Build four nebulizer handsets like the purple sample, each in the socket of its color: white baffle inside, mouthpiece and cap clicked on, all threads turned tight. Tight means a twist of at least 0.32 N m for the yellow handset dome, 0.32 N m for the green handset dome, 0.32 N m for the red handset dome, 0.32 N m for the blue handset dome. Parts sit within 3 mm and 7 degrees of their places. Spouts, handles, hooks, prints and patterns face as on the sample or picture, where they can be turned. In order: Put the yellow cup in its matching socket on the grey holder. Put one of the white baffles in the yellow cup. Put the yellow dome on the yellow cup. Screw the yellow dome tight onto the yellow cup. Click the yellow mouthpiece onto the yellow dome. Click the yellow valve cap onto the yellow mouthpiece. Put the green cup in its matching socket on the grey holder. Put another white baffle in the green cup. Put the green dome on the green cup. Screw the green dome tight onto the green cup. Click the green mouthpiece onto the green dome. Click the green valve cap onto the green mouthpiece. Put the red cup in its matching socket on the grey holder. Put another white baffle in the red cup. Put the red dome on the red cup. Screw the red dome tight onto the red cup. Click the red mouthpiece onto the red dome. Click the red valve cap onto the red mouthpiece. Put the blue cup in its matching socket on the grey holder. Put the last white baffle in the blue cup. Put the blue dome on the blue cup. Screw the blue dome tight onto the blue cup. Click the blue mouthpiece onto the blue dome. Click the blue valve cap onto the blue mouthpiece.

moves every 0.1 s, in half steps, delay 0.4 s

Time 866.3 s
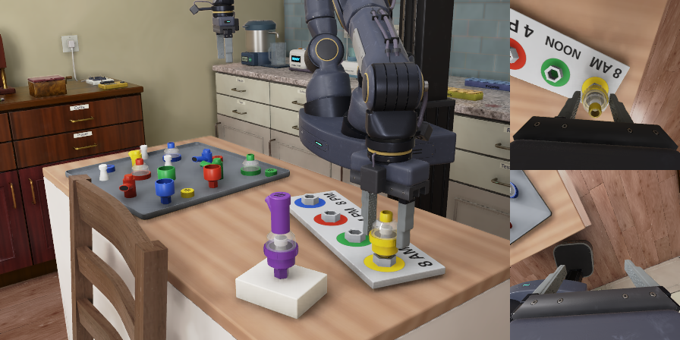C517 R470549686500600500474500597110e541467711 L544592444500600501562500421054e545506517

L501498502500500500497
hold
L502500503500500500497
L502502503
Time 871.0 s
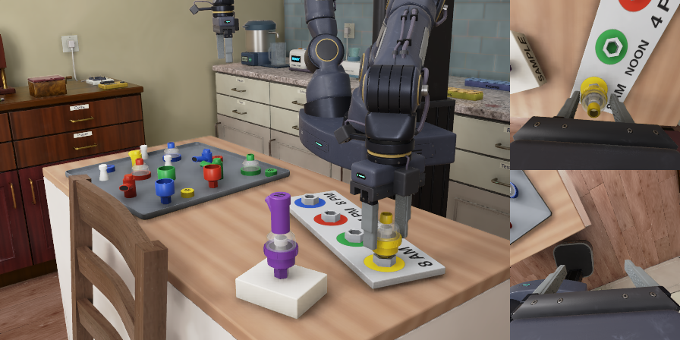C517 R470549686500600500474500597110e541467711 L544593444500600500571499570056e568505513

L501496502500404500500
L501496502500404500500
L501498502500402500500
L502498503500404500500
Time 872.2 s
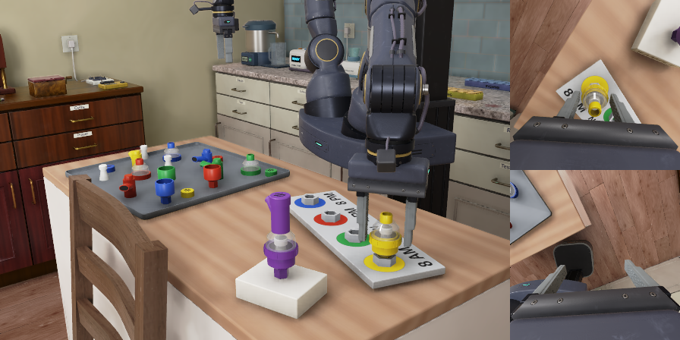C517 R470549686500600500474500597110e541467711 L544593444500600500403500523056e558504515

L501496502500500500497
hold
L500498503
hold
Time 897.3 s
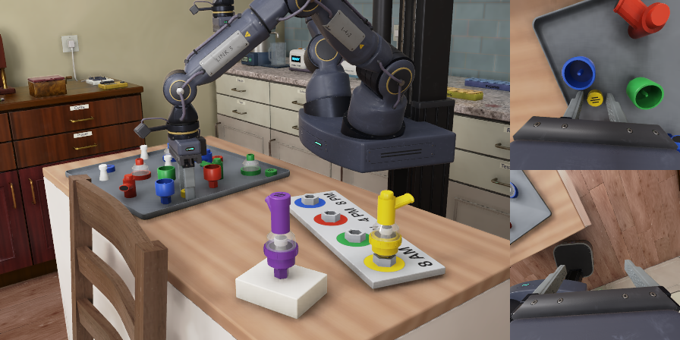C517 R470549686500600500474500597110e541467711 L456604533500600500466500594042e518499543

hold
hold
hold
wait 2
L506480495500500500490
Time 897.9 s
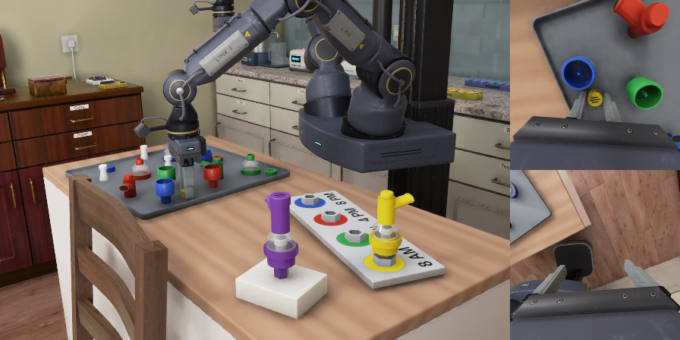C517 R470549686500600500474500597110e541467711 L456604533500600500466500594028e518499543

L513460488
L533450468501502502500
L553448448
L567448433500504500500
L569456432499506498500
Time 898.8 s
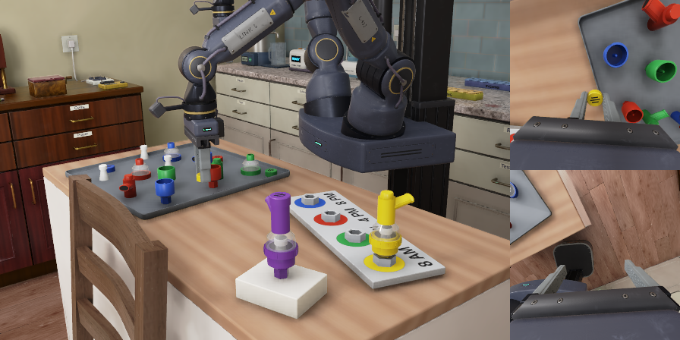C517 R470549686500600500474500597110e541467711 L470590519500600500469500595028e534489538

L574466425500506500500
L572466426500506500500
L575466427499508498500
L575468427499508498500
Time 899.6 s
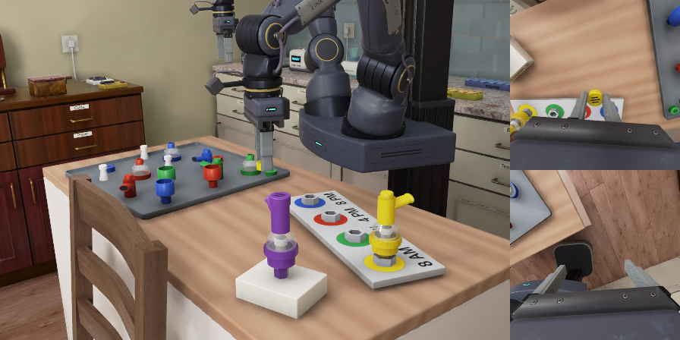C517 R470549686500600500474500597110e541467711 L502575486500600500479500598028e555483533

L575474427497506500500
L575476427499506498500
L578482424500506500500
L577490426500506500500
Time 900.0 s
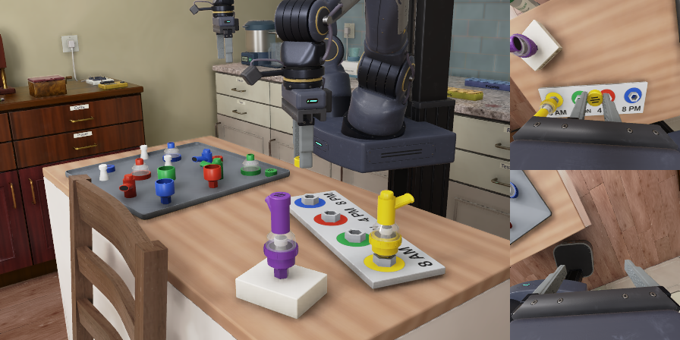C517 R470549686500600500474500597110e541467711 L519569469500600501483499599028e561484530

L568500434
L558510444497504500500
L538518464
L520522483500502500500
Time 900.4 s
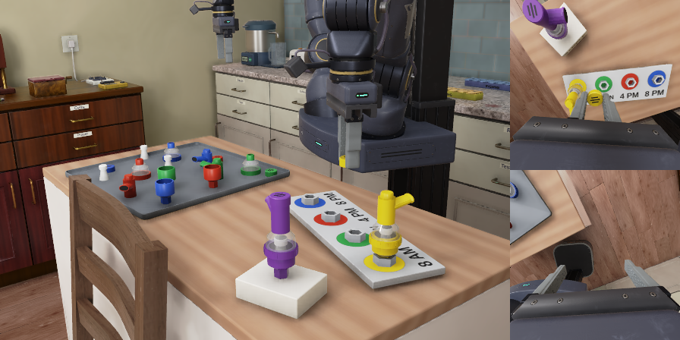C517 R470549686500600500474500597110e541467711 L535565452500600501488499599028e564491523

L508516494
hold
hold
hold
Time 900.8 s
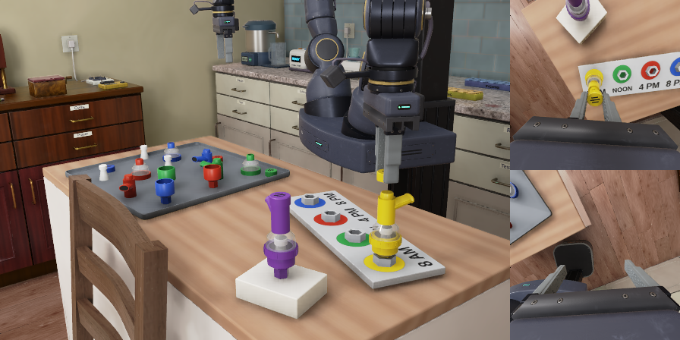C517 R470549686500600500474500597110e541467711 L544569443500600500490500600028e565498518

hold
hold
L501496504
hold
L501496504
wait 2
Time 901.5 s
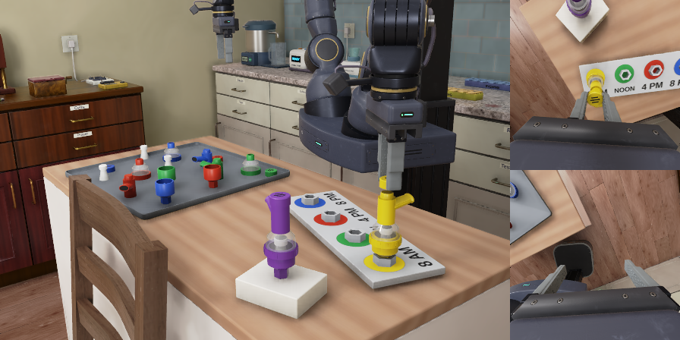C517 R470549686500600500474500597110e541467711 L544570443500600501490499600028e565498517

L501508502
L500516503
L500520503
L501518502
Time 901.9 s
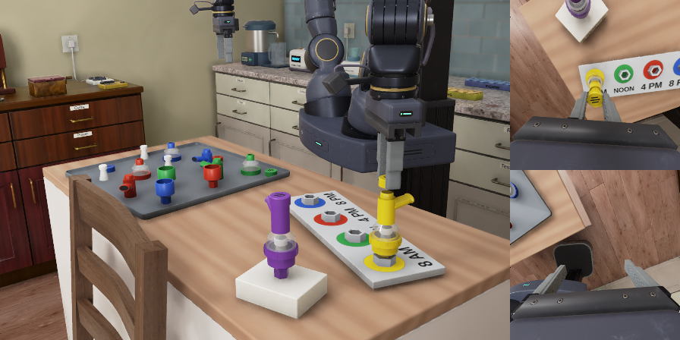C517 R470549686500600500474500597110e541467711 L544570443500600501490500600028e565498517

L501520502
L501518502
L502520503
hold
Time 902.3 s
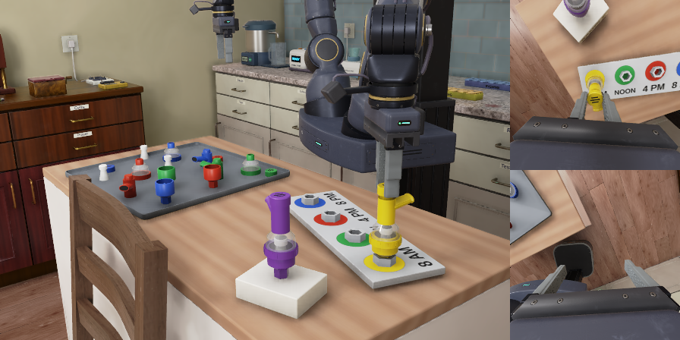C517 R470549686500600500474500597110e541467711 L543574443500600501490499600028e565499517

hold
L501528502
L501534502
L502542503
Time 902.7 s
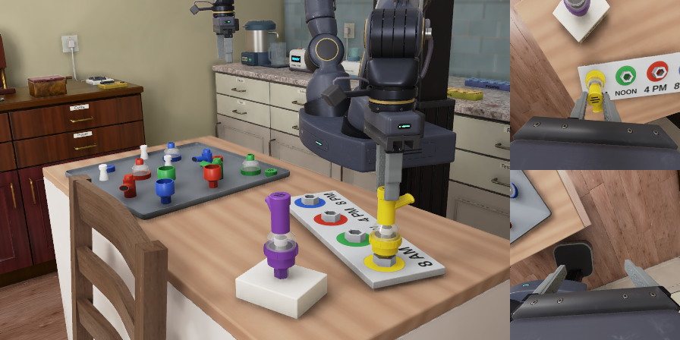C517 R470549687500600500474500597110e541467711 L544574443500600499490500599028e565499517

L502544503
L503532500
L503518500
L501510502
L501504502
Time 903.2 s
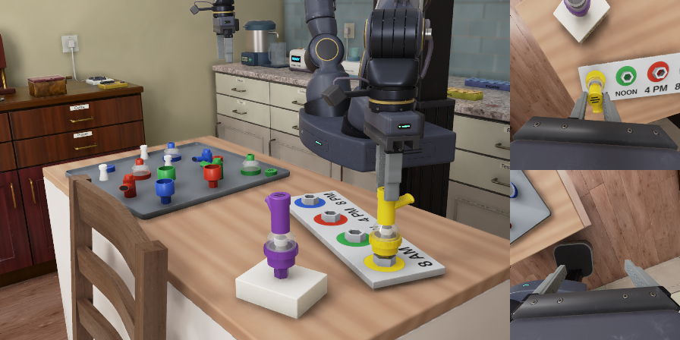C517 R470550687500600500474500597110e541467711 L543574443500600499490501599028e565499517

hold
hold
L501502502500500500512
hold
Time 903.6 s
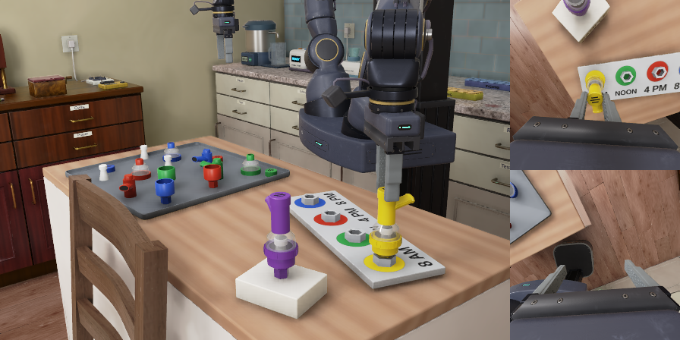C517 R470549686500600500474500597110e541467711 L544574443500600500490500599028e565499517

hold
hold
hold
L502498503
hold
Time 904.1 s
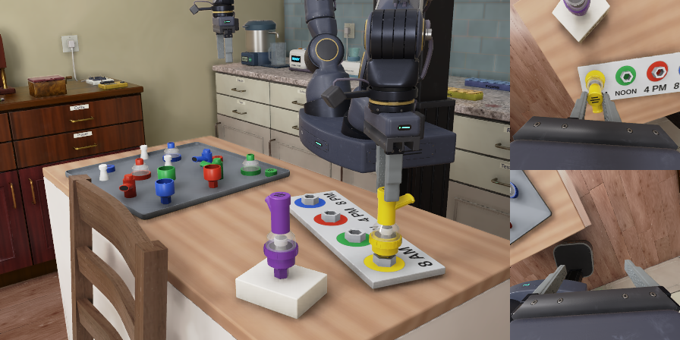C517 R470549686500600500474500597110e541467711 L543575443500600500490500599038e565499517

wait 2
L501478504500500500514
L496460508
L477450527
L457450547
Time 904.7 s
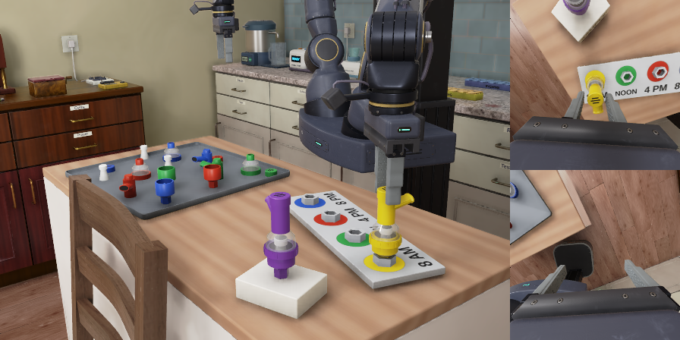C517 R470549686500600500474500597110e541467711 L544575443500600500490500599040e565499517

L439458565
L433476575
L428490578
L428496578
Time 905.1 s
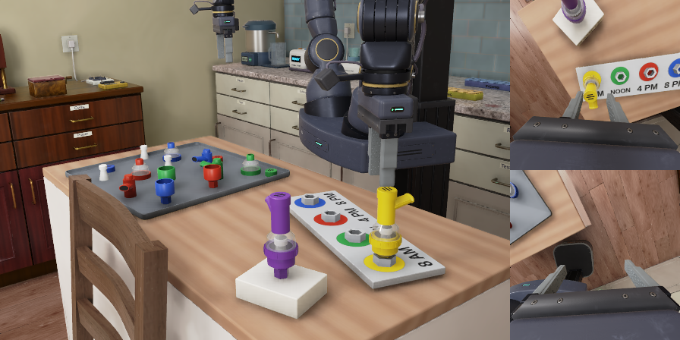C517 R470549686500600500474500597110e541467711 L538566448500600500490500600054e564493521

L427500579e495478526
L428504578
L429508575
L429508575
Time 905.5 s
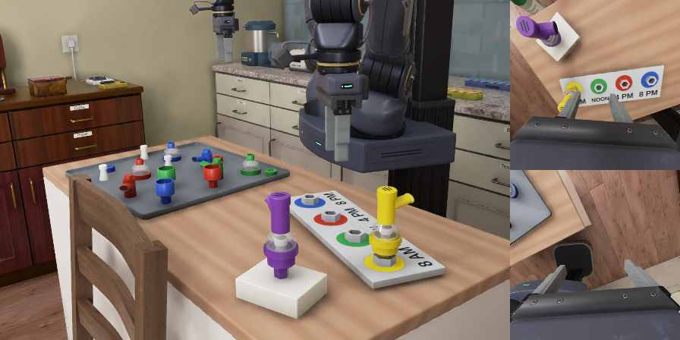C517 R470549686500600500474500597110e541467711 L523563465500600500490500599054e561484530

L427510579
L428512578
L429512575
L429514575
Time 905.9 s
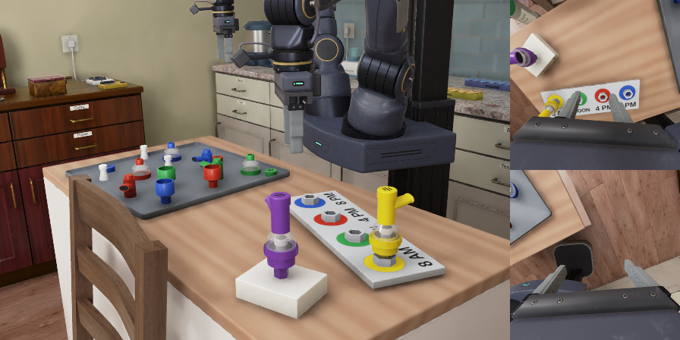C517 R470549686500600500474500597110e541467711 L507564481500600500490500599054e559481534

L429514575
L430514574
L428516578
L430518577
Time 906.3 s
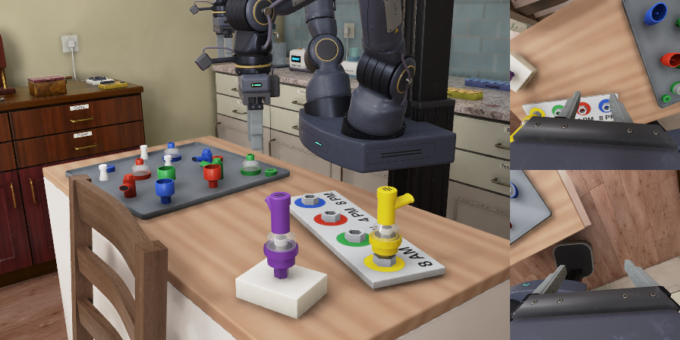C517 R470549686500600500474500597110e541467711 L490568498500600500490500599054e552481537

L430518574
L429520575
L430522574
L432524573
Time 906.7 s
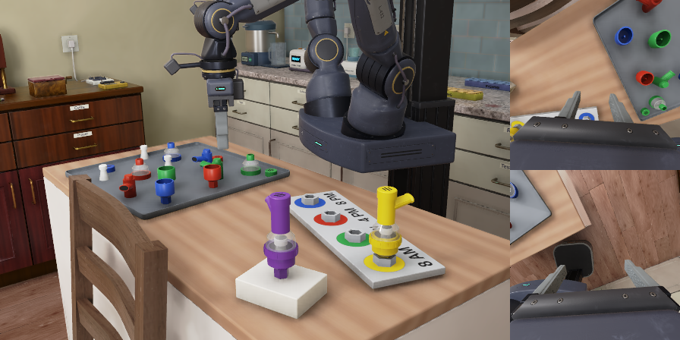C517 R470549686500600500474500597110e541467711 L474571515500600500490500599054e543483539

L430528574
L432532570
L443536560
L456538548
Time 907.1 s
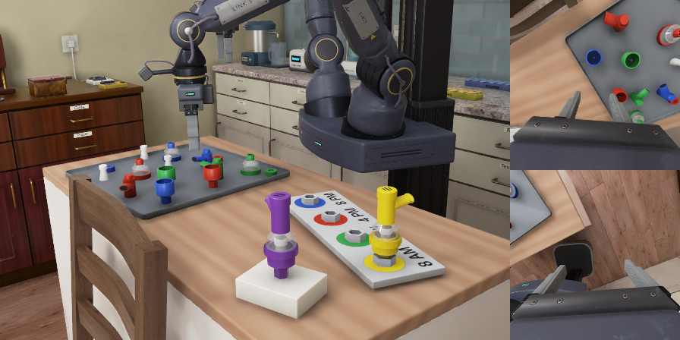C517 R470549686500600500474500597110e541467711 L458577531501600500490500599054e530488543

L474536532
L488530517
L496516505
L500504500
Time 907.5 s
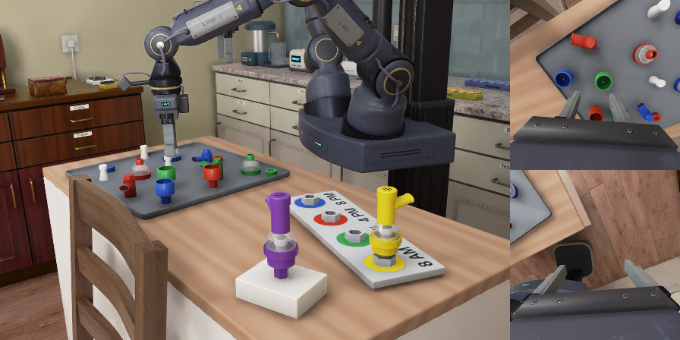C517 R470549686500600500474500597110e541467711 L445585544501600500490500599054e517495549

hold
hold
hold
hold
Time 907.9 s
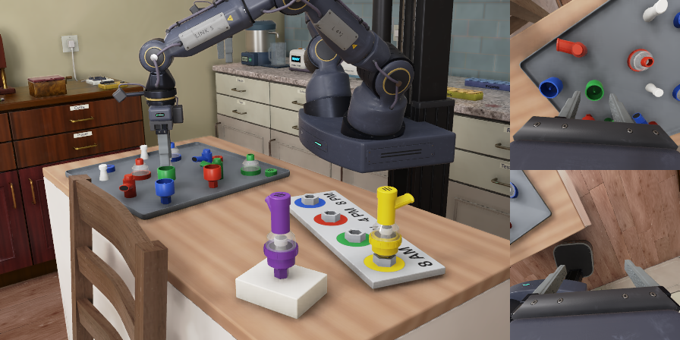C517 R470549686500600500474500597110e541467711 L443589546500600500490500600054e515497549

L503498498
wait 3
L500520500
L498542501
L498544501
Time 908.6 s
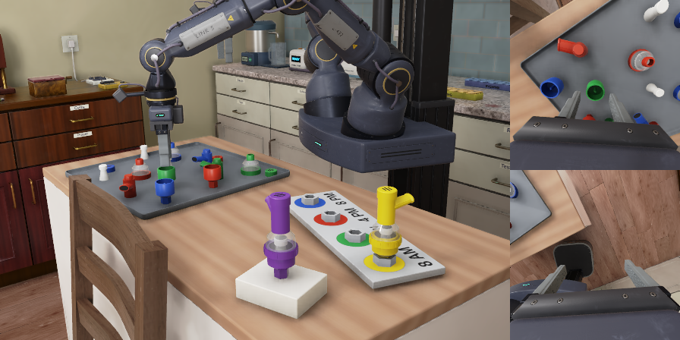C517 R470549686500600500474500597110e541467711 L444589546500600500490500600054e515497549

L500530500
L503514500
L503504500
hold
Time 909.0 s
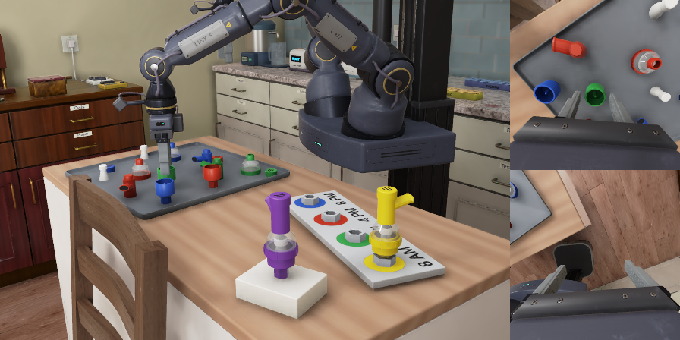C517 R470549686500600500474500597110e541467711 L443596546500600500490500600054e512501549

hold
L503498500500500500482
hold
hold
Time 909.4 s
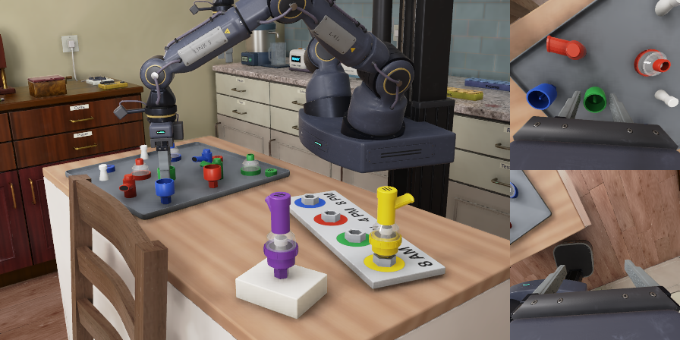C517 R470549686500600500474500597110e541467711 L443598546500600500490500600054e512502549

hold
hold
hold
L505482496500500500496e508496491
L513464490
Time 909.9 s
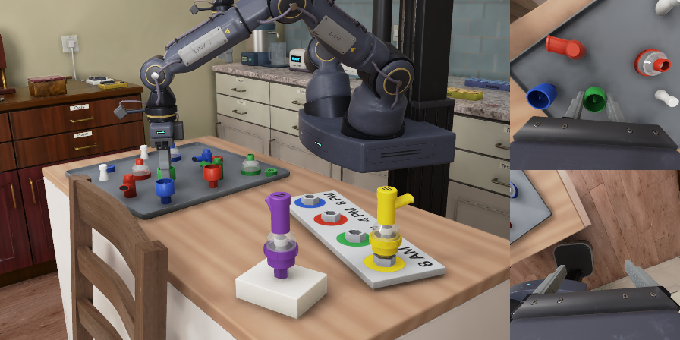C517 R470549686500600500474500597110e541467711 L443598546500600500490500600039e512502549

L536458471
L560460450
L572466439
L577474436
L578480434
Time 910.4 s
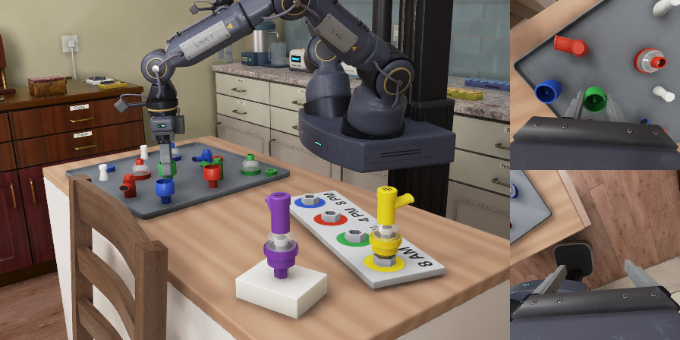C517 R470549686500600500474500597110e541467711 L447592543500600500490500600039e517498546

L578484434
L578484434
L581486432
L580488433
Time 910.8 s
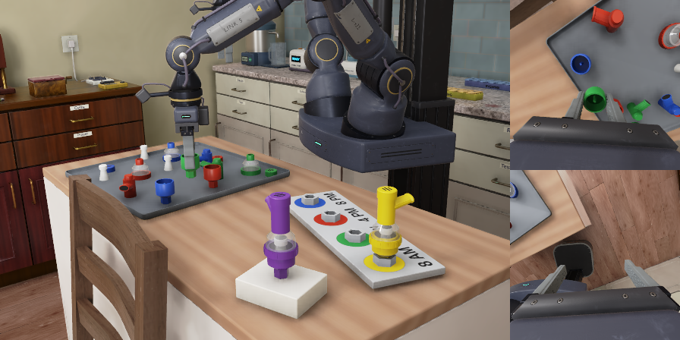C517 R470549686500600500474500597110e541467711 L463586529500600500490500600039e531489540

L580488433
L578488434
L580490433
L580492433
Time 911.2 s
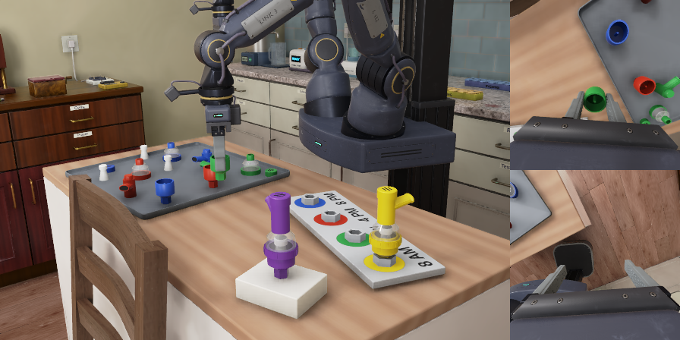C517 R470549686500600500474500597110e541467711 L480583514500600500490500599039e544484537

L581492432
L580494433
L580494433
L580498433
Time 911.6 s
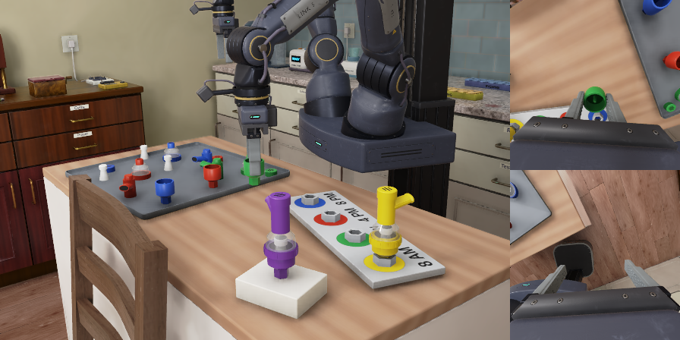C517 R470549686500600500474500597110e541467711 L498582499500600501490499600039e554482535

L580500433
L581504432
L578510434
L568520444
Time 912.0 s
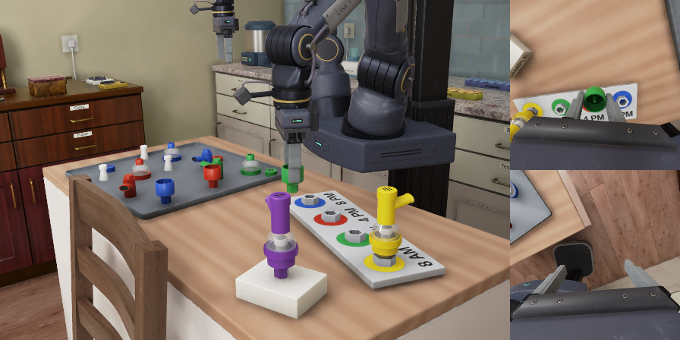C517 R470549686500600500474500597110e541467711 L515581484500600501490499600039e561482533

L555526454
L537528470
L518526487
L506514498
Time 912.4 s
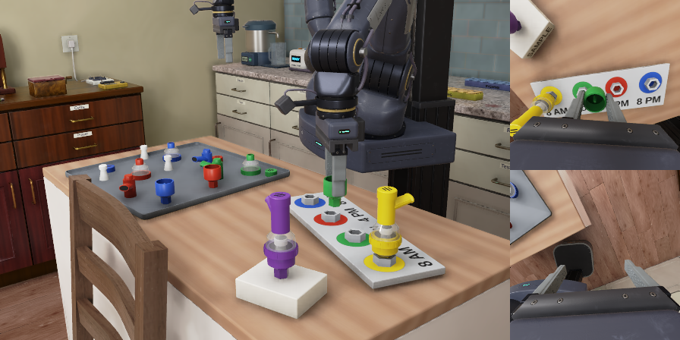C517 R470549686500600500474500597110e541467711 L531584470500600501490499600039e565485528

hold
hold
hold
hold
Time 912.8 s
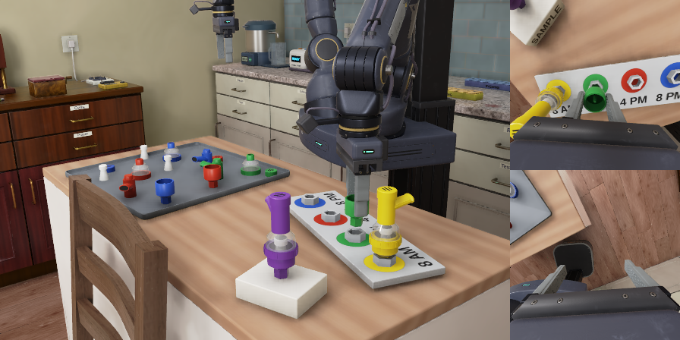C517 R470549686500600500474500597110e541467711 L536589465500600501490499600039e565489525

hold
L501498504
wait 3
L500506503
L498514504
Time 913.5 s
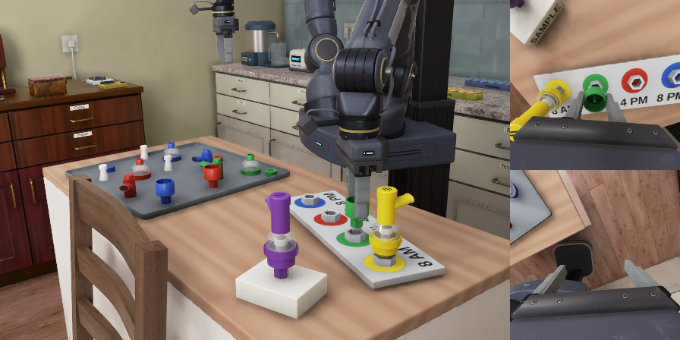C517 R470549686500600500474500597110e541467711 L536589466500600500490500600039e565488525

L500516503
L501514502498502501500
L501508502498518501500
L501504502500536500500
L501504502500546500500
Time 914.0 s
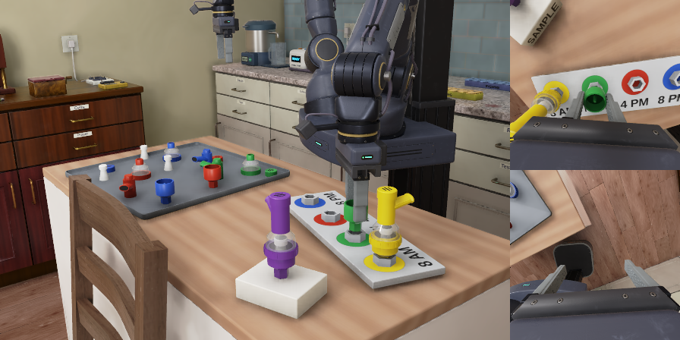C517 R470549686500600500474500597110e541467711 L536592466500600500490500600039e565490524

L501504502500550500500
L501502502500552500500
L501500502500552500500
L501498502500550500500
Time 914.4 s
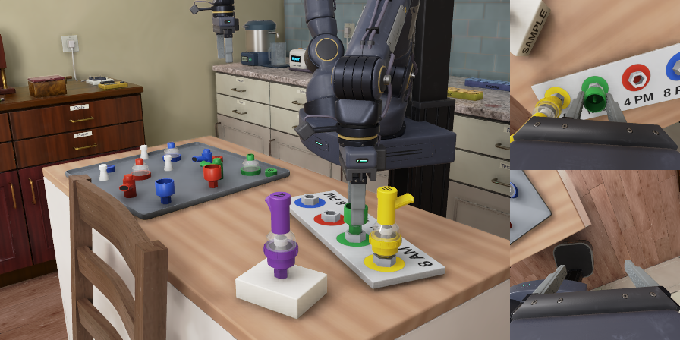C517 R470549686500600500474500597110e541467711 L536592466500600500513500599039e566490524

L503498500500552500500e518506494
L503498500498554501500
L503498500498552501500
L501498502500544500500
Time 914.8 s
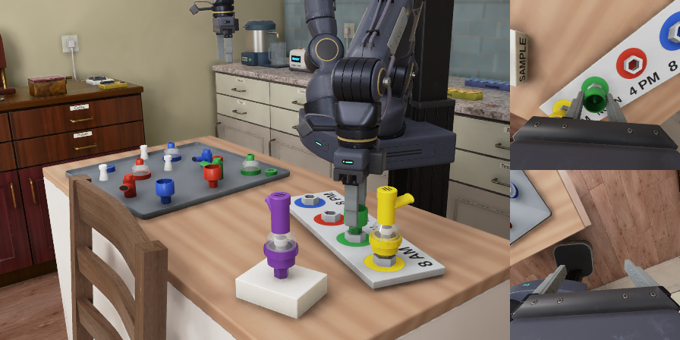C517 R470549686500600500474500597110e541467711 L536593466500600500549500587039e568491523

L500498500500532500500
L501506502500508500500
L501514502498486501500
L501512502500486500500
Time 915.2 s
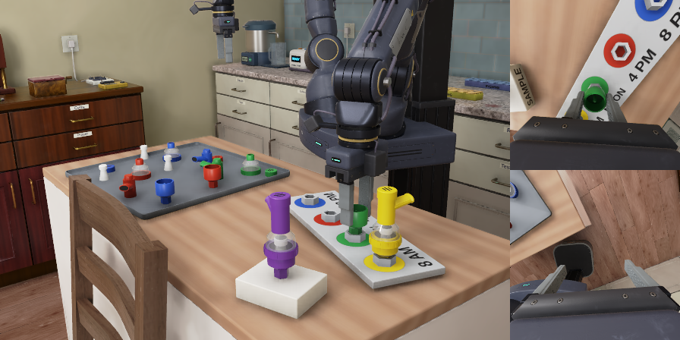C517 R470549686500600500474500597110e541467711 L536593466500600500576500565039e571492522

L501502502500494500500
hold
hold
L501500502500498500512
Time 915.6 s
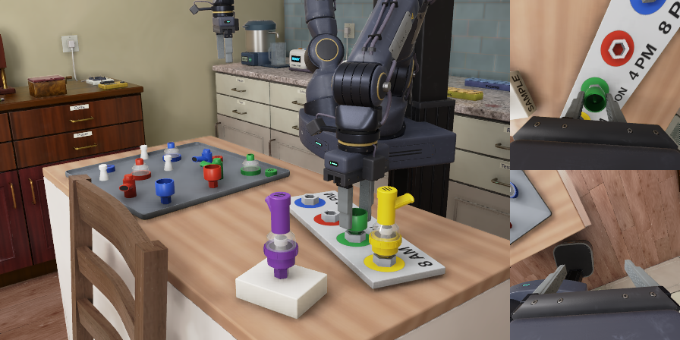C517 R470549686500600500474500597110e541467711 L536595466500600500575500566039e570493521

hold
hold
hold
hold
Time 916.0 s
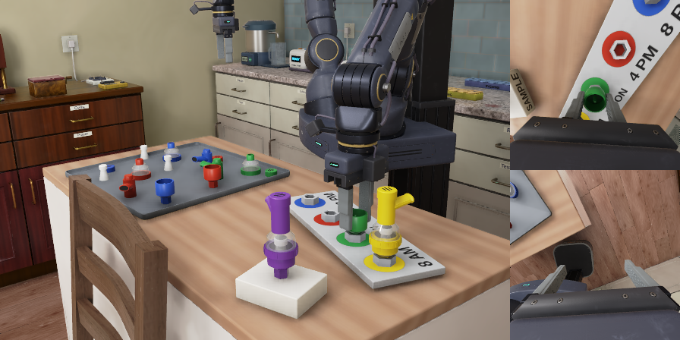C517 R470549686500600500474500597110e541467711 L536595466500600500574500567039e570493521

hold
L501476502
L499454506
L482440523
L466436545
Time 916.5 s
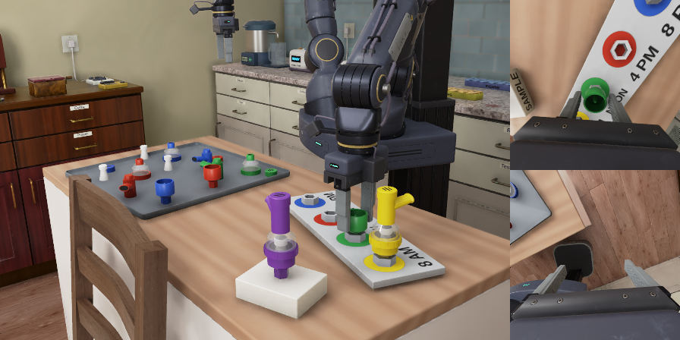C517 R470549686500600500474500597110e541467711 L536595466500600500574500567051e570493521

L449442565
L438462578
L433474585
L432482586
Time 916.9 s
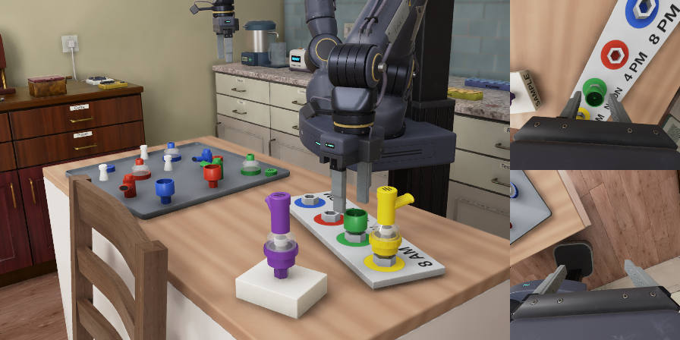C517 R470549686500600500474500597110e541467711 L532584471500600500574500567051e570486527

L430486587
L430490587
L430492584
L432494586
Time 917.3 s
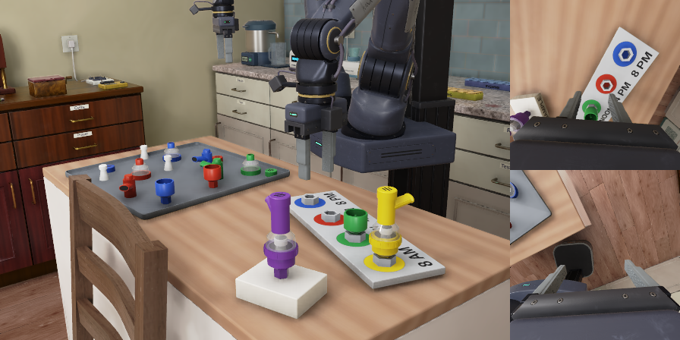C517 R470549686500600500474500597110e541467711 L517577488500600500574500567051e568480534

L433496585
L430498587
L430498584
L430500587
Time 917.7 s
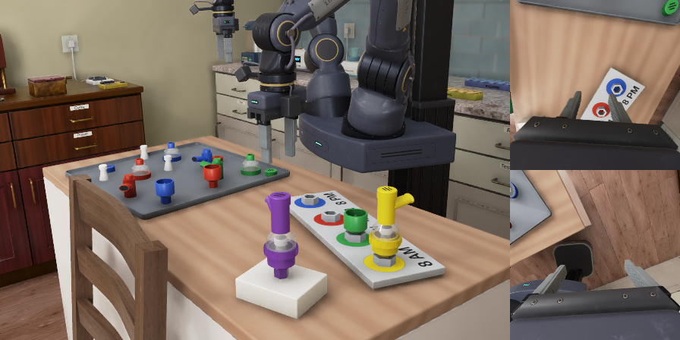C517 R470549686500600500474500597110e541467711 L501576507500600500574500567051e563478537

L430500587
L432502586
L432502586e441520504
L430504584
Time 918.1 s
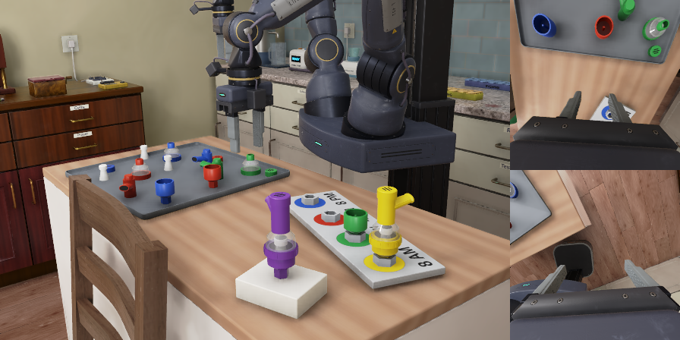C517 R470549686500600500474500597110e541467711 L486576526500600500574500567051e553480538

L430506584
L432506586
L433508585
L432510586
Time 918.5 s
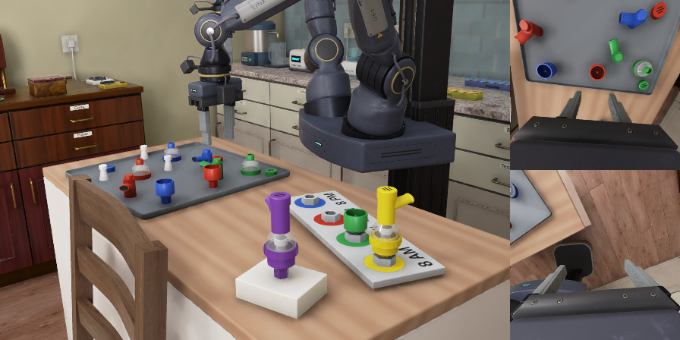C517 R470549686500600500474500597110e541467711 L470577545500600500574500567051e540484540

L432514583
L432520583
L440526574
L451532561
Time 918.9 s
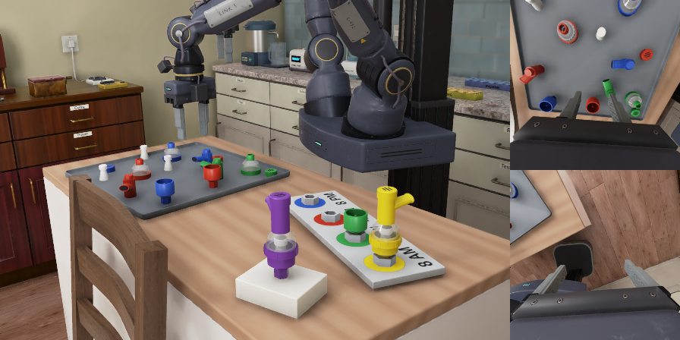C517 R470549686500600500474500597110e541467711 L454579563500600500574500567051e524490547

L467532539
L484528519
L496516508
hold
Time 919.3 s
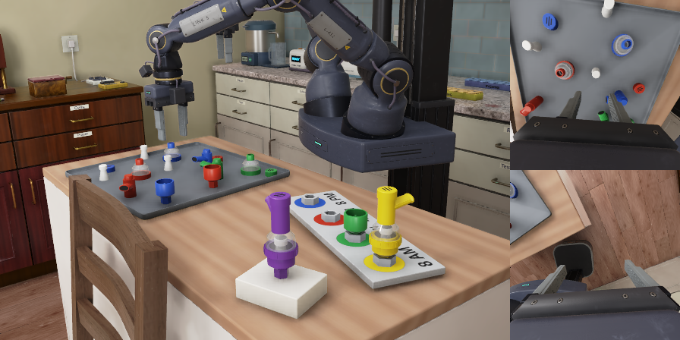C517 R470549686500600500474500597110e541467711 L441585580501600500574500567051e510498557

hold
hold
L502500499
hold
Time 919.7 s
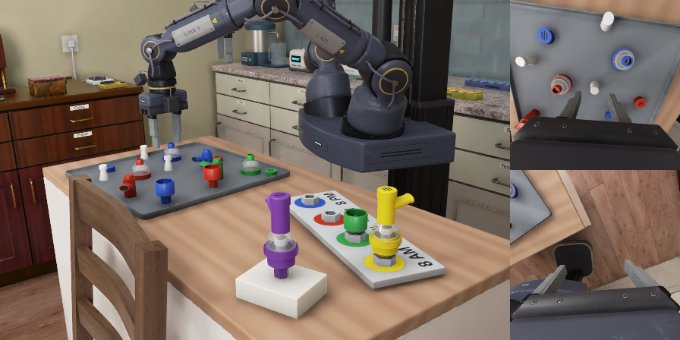C517 R470549686500600500474500597110e541467711 L438589582500600500574500567051e507501559

L502510499500500500482
L500530497
L500540497
L502536499
L503524500
hold
